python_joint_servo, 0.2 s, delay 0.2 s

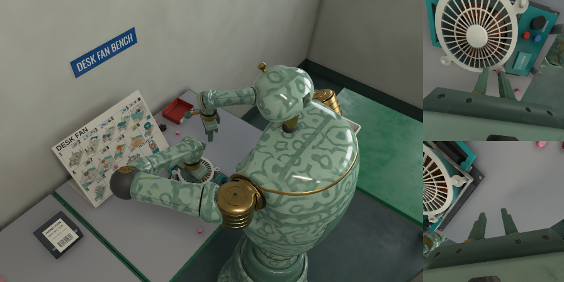R joints 61 27 -63 100 106 -130 54, 461 -122 109, 0 -2 -100, 83 -56 1, 34. L joints 96 29 -113 121 101 -83 28, 353 100 100, -1 0 -100, -100 1 1, 23. Torso joints 329. Base. Camera -190 639 1231, 42 -50 -76, -77 -64 0
right.servo_j([1.062, 0.464, -1.097, 1.748, 1.847, -2.275, 0.935])
right.gripper.move(0.034)
left.servo_j([1.676, 0.510, -1.978, 2.116, 1.756, -1.451, 0.488])
left.gripper.move(0.023)
torso.move(0.329)
base.move(0.000, 0.000, 0.000)

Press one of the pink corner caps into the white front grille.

right.servo_j([1.067, 0.467, -1.100, 1.756, 1.854, -2.278, 0.943])
left.servo_j([1.696, 0.512, -1.977, 2.144, 1.758, -1.458, 0.506])
left.gripper.move(0.034)
torso.move(0.328)
base.move(0.000, 0.000, -0.001)
